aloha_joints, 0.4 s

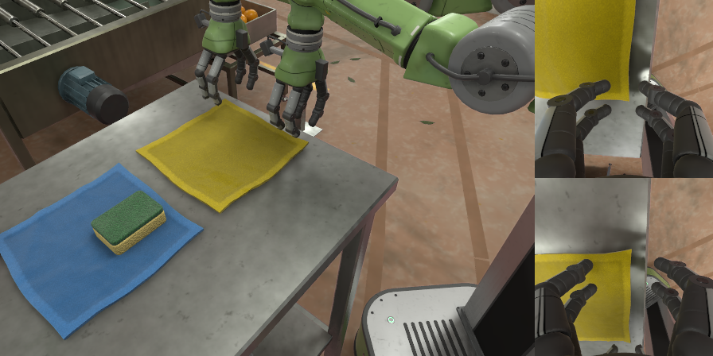R joints 21 4 62 37 140 125 -107, 552 -358 899, 6 5 -100, -73 -68 -8, 76, tips 18 -46 147, 18 46 147, -18 46 147, -18 -46 147. L joints -53 22 46 32 132 124 -128, 422 -221 902, 5 5 -100, -72 -69 -7, 34, tips 18 25 147, 18 -25 147, -18 -25 147, -18 25 147. Torso joints 737. Camera 511 403 1358, -3 -72 -69, -100 7 -2
[-0.921, 0.379, 0.810, 0.552, 2.311, 2.169, -2.228, 0.27, 0.018, 0.025, 0.147, 0.018, -0.025, 0.147, -0.018, -0.025, 0.147, -0.018, 0.025, 0.147, 0.361, 0.075, 1.077, 0.641, 2.443, 2.188, -1.870, 0.61, 0.018, -0.046, 0.147, 0.018, 0.046, 0.147, -0.018, 0.046, 0.147, -0.018, -0.046, 0.147, 0.737]

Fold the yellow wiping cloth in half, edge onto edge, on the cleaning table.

[-0.917, 0.393, 0.757, 0.555, 2.344, 2.114, -2.205, 0.27, 0.018, 0.026, 0.147, 0.018, -0.025, 0.147, -0.018, -0.025, 0.147, -0.018, 0.025, 0.147, 0.358, 0.082, 1.037, 0.644, 2.459, 2.148, -1.845, 0.39, 0.018, -0.031, 0.147, 0.018, 0.031, 0.147, -0.018, 0.031, 0.147, -0.018, -0.031, 0.147, 0.737]
